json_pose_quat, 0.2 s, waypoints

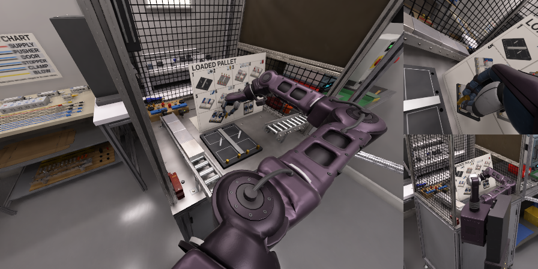R 244 -575 105, 20 4 -98, 96 17 20, 5, tips 12 30 104, 20 49 105, 5 46 105, -9 36 48, -19 35 44. Base. Head -60 43. Camera 90 -76 449, 36 -63 -68, -87 -50 0
{"arm": {"position": [0.244, -0.575, 0.105], "rotation": [0.066, 0.638, 0.763, 0.079], "gripper": 0.005, "thumb": [0.012, 0.030, 0.104], "index": [0.020, 0.049, 0.105], "middle": [0.005, 0.046, 0.105], "ring": [-0.009, 0.036, 0.048], "little": [-0.019, 0.035, 0.044]}, "base": [0.000, 0.000, 0.000], "head": [-1.050, 0.751]}

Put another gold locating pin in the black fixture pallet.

{"arm": {"position": [0.223, -0.608, 0.092], "rotation": [0.069, 0.651, 0.751, 0.082], "gripper": 0.000, "thumb": [0.013, 0.038, 0.102], "index": [0.019, 0.045, 0.104], "middle": [0.005, 0.043, 0.104], "little": [-0.018, 0.035, 0.044]}}
